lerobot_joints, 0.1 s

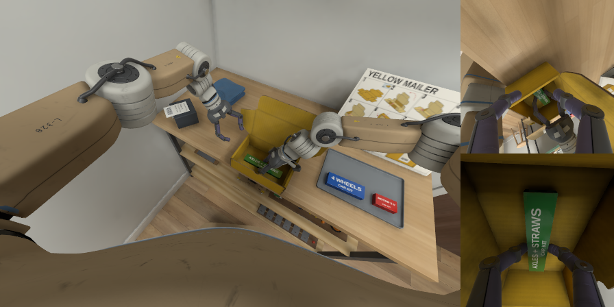R joints 74 26 -103 93 -47 -16 -2, 411 -108 20, 18 33 -93, -88 47 0, 31, tips 0 -23 146, 0 24 146. L joints 85 -8 -104 22 -66 38 -108, 493 24 119, -9 -49 -87, 58 -73 35, 53, tips 0 35 146, 0 -34 147. Torso joints 545. Base. Head 5 57. Camera 90 5 600, 53 5 -84, 8 -100 0
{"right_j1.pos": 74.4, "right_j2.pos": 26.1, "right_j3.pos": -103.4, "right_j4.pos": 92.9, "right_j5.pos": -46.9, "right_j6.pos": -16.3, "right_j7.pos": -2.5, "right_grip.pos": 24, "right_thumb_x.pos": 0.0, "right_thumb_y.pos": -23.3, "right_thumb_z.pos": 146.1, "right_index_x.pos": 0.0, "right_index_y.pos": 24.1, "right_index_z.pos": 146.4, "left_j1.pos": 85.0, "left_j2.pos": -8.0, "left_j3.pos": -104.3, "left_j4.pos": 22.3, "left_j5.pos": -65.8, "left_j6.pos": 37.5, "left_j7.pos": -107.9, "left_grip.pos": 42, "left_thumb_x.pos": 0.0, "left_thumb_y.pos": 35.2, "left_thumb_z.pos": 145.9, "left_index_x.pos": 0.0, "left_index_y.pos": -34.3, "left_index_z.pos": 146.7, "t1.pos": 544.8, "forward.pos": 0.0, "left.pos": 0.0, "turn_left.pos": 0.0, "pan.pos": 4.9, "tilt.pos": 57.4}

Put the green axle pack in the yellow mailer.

{"right_j1.pos": 74.9, "right_j2.pos": 26.3, "right_j3.pos": -103.1, "right_j4.pos": 93.6, "right_j5.pos": -47.6, "right_j6.pos": -16.2, "right_j7.pos": -1.9, "right_grip.pos": 13, "right_thumb_x.pos": 0.0, "right_thumb_y.pos": -21.8, "right_thumb_z.pos": 145.6, "right_index_x.pos": 0.0, "right_index_y.pos": 22.1, "right_index_z.pos": 145.9, "left_j1.pos": 85.0, "left_j2.pos": -8.0, "left_j3.pos": -104.3, "left_j4.pos": 22.3, "left_j5.pos": -65.8, "left_j6.pos": 37.5, "left_j7.pos": -107.9, "left_grip.pos": 42, "left_thumb_x.pos": 0.0, "left_thumb_y.pos": 35.5, "left_thumb_z.pos": 146.0, "left_index_x.pos": 0.0, "left_index_y.pos": -34.0, "left_index_z.pos": 146.1, "t1.pos": 544.8, "forward.pos": -0.1, "left.pos": -0.1, "turn_left.pos": 0.0, "pan.pos": 4.8, "tilt.pos": 57.3}
